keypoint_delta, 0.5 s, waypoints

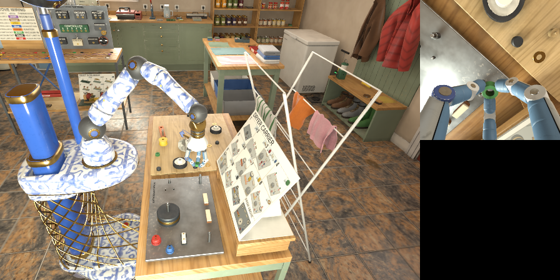R -31 730 903, -1 100 1, 93 0 36, 18, tips 0 -16 146, 15 8 146, -16 8 146. Base. Camera 837, 2 56 83, 100 -4 0

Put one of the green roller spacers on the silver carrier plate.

R507496467516500504488500492t500511494i487492493m514492493 B500500500
